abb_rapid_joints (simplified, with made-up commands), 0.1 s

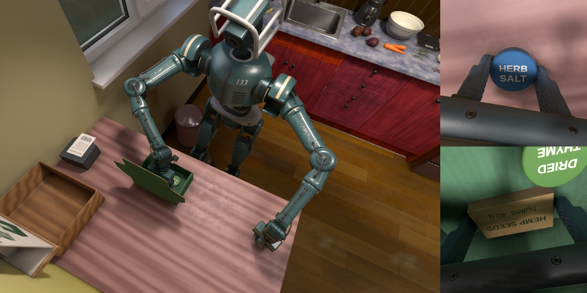R joints 82 20 -105 82 67 -62 65, 556 -67 20, 32 3 -95, -9 100 0, 99. L joints 90 55 -118 68 101 -65 -7, 509 446 14, -1 0 -100, 29 96 0, 52. Torso joints 445. Base. Camera 798 298 1047, -49 -20 -85, -52 85 9
T_ROB_R: MoveAbsJ [82.3,20.1,-105.4,81.7,67.0,-62.3,65.3], v10, fine, tool0;
T_ROB_R: g_MoveTo 99.1;
T_ROB_L: MoveAbsJ [89.7,55.2,-117.9,67.9,101.1,-64.8,-6.8], v10, fine, tool0;
T_ROB_L: g_MoveTo 52.0;
Set_torso [444.8];
Set_base [0.0,0.0,0.0];

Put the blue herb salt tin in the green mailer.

T_ROB_R: MoveAbsJ [83.2,20.6,-104.8,82.7,67.5,-63.3,65.2], v40, fine, tool0;
T_ROB_L: MoveAbsJ [90.7,55.8,-117.7,68.8,100.8,-65.8,-6.4], v40, fine, tool0;
T_ROB_L: g_MoveTo 49.6;
